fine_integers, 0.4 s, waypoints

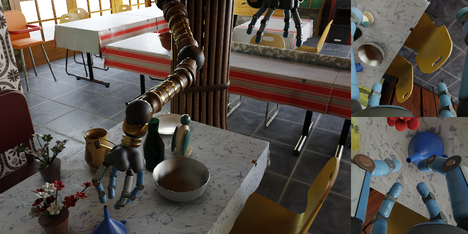R 894 -578 153, 26 -35 -90, -15 91 -40, 50, tips 0 -35 179, 34 0 178, 0 34 178, -34 0 178. L 534 100 547, -2 -9 -100, -53 84 -6, 195, tips 0 110 179, 110 0 179, 0 -110 179, -110 0 179. Camera 1661 -555 816, -87 20 -45, 22 98 0
89406,-57811,15287,-2891,28370,-5661,4988,0,-3523,17882,3417,2,17845,0,3426,17845,-3428,2,17845,53409,9995,54687,8539,-29727,1205,19540,0,10976,17882,10984,0,17878,0,-10985,17878,-10983,0,17879

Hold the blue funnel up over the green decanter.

89240,-59950,14890,-6588,28466,-7638,4997,0,-3486,17812,3451,2,17859,0,3459,17858,-3461,2,17857,53410,10005,54690,8541,-29735,1205,19540,0,10979,17881,10987,0,17877,0,-10987,17877,-10987,0,17877
